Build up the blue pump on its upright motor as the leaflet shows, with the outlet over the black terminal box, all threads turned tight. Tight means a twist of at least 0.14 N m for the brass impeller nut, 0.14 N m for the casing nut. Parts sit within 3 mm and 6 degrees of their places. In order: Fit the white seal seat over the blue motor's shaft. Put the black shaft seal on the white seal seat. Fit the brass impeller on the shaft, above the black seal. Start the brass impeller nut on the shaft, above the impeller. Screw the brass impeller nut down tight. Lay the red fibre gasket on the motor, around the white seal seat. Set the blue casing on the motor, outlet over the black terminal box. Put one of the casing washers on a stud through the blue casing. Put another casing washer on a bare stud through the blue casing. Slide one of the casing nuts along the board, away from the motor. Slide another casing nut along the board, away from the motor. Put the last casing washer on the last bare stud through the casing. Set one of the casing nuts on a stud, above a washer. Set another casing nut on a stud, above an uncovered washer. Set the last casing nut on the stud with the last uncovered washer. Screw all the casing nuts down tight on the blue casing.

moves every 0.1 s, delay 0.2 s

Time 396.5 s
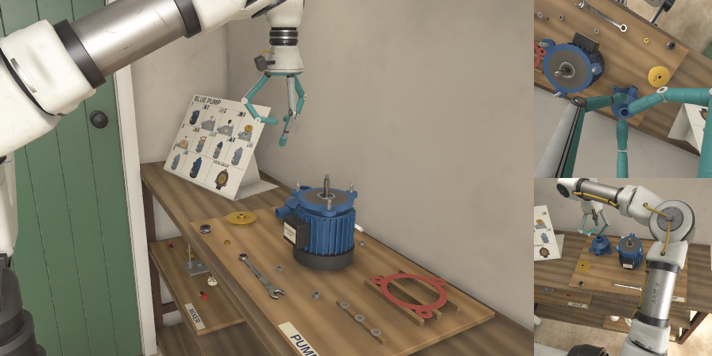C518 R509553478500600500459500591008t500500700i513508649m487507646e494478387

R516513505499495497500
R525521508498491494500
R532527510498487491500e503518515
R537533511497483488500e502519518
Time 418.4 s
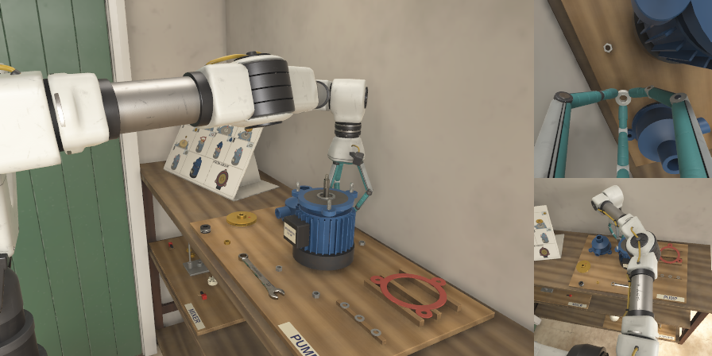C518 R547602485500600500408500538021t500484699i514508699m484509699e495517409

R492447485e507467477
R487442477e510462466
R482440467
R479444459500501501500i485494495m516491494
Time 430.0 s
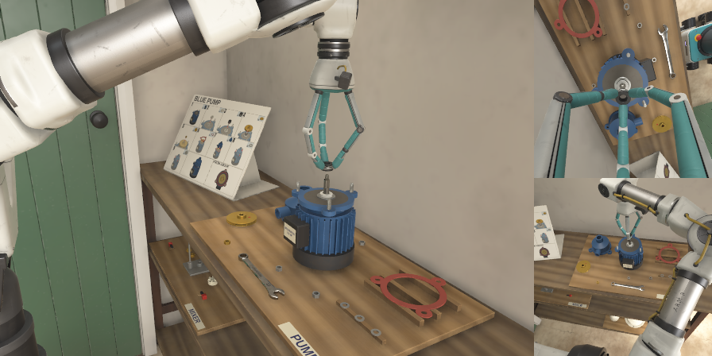C518 R531558453500600500408500539018t500485698i513508699m487508699e501484366

R499504501t500536484i453473471m545472471
R499509501t500541480i447469464m551469465
R499513501t500542480i446469463m552468464
R499514501
R498515501m553468463
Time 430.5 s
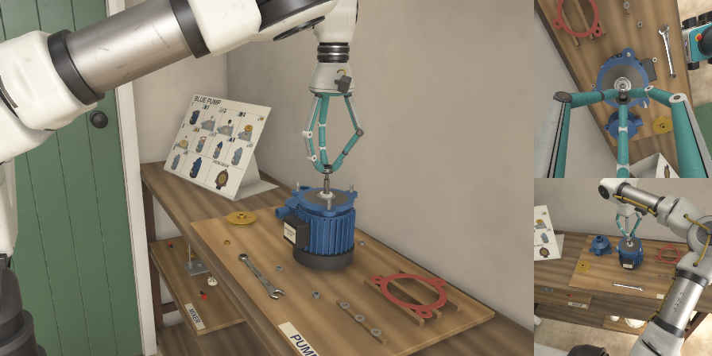C518 R531560453500600500408500539017t500486697i513508699m487508699e501485366

R498515500
R498515500
R498519501
R499522501
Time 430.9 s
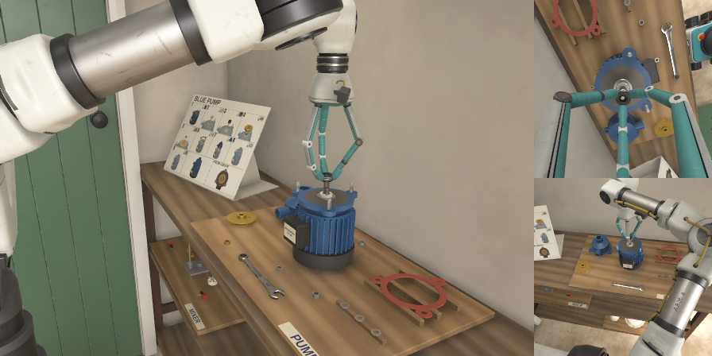C518 R531565453500600501408500539017t500486697i512509698m487507698e502487365

R498522501t500543478i448468464m553470464e503508502
R499523501
R498520502
R498515501
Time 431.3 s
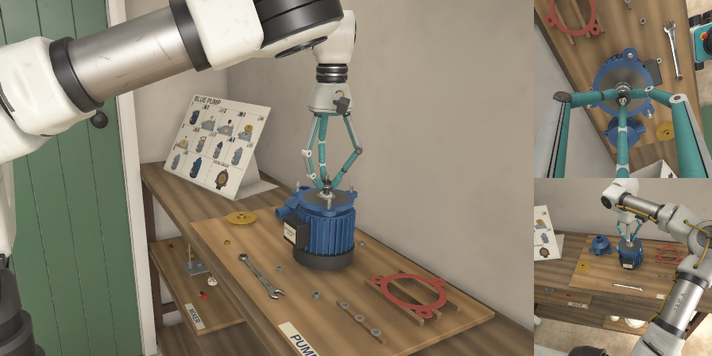C518 R531570453501600501408500539017t500486697i512509698m487507698e503489365

hold
hold
R498508502
R498505502
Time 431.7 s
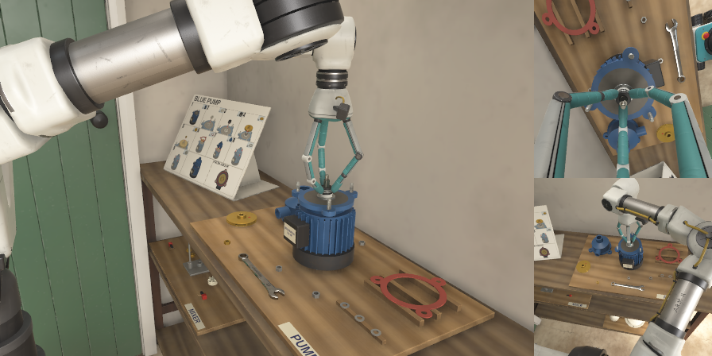C518 R531571453501600501408500539017t500486697i513509698m487508698e503490366

R497502502
R497500501t500533485i458475476m542476476
Rt500511496i485491494m515491494
Rt500499500i500500501m500500501
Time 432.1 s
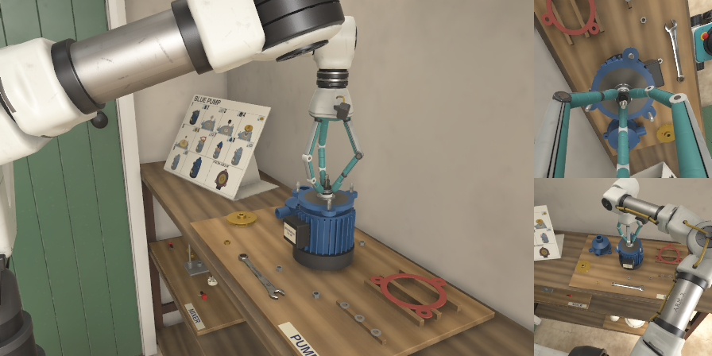C518 R531571453500600501408500539017t500486697i513509698m487508698e503490366

Ri501501500m499501500
R498501501t500499500i501501500m499501500
Ri501501499m499501499
Rt500496500i505503500m495503500
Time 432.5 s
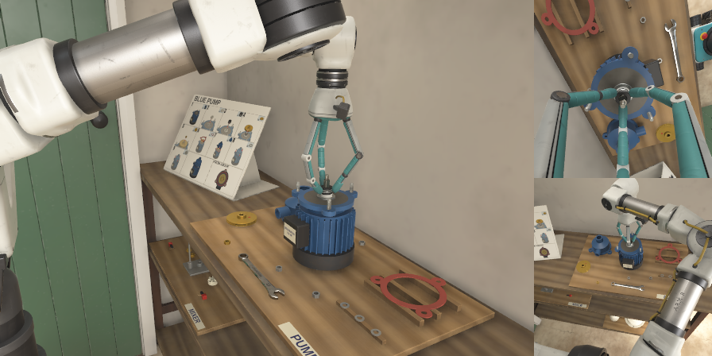C518 R531571453500600500408500539022t500483697i515510699m485509699e503490366

Rt500492501i506503500m494503500
Rt500492502i505502501m495503501
Rt500497502
hold
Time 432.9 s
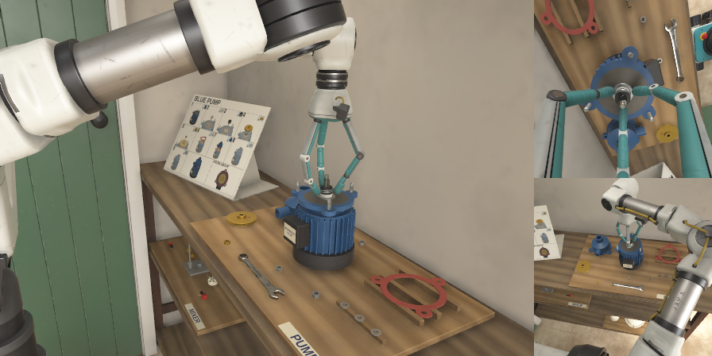C518 R531572453500600500408500539035t500476698i520513699m480512699e503490366

Rt500501500
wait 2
R499487501
R498474501t500497500i503501500m497502500
R496458504500499500500t500492500i507504500m492504500e493483504
R490452508t500487500i512507500m488507500e491479510
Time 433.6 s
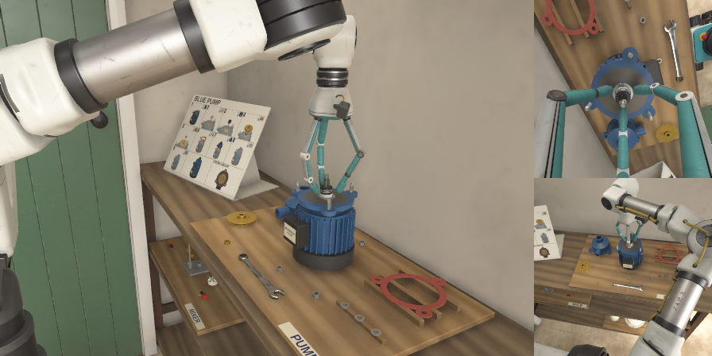C518 R531570453500600500408500539038t500475699i522513699m479513699e503490365

R477460523499498500500t500484500i514508500m486508500e490482521
R463476537499497500500t500484500i515508500m485508500e490488530
R454502547499495500500t500486500i513508500m487508500e492497538
R451523549500495500500t500491500i508505500m492505500e495507539
